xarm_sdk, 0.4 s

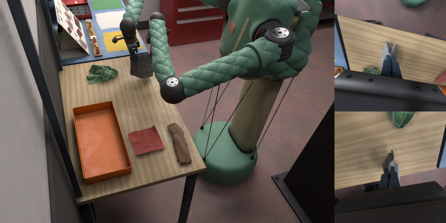R 674 -189 1006, -11 0 -99, 0 -100 0, 5. L 564 -189 1019, 11 0 -99, 0 100 0, 4. Base. Camera 966 1176 2011, -25 -65 -72, -95 31 5
right.set_servo_cartesian([674.4, -188.7, 1005.7, 179.9, 6.1, 0.0])
right.set_gripper_position(37)
left.set_servo_cartesian([563.8, -189.5, 1019.4, 179.9, 6.4, -179.9])
left.set_gripper_position(29)
base.move(0.0, 0.0, 0.0)

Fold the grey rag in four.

right.set_servo_cartesian([674.2, -187.0, 1006.1, 180.0, 6.1, -0.1])
right.set_gripper_position(0)
left.set_servo_cartesian([563.7, -189.4, 1019.4, 179.9, 6.4, -179.9])
left.set_gripper_position(0)
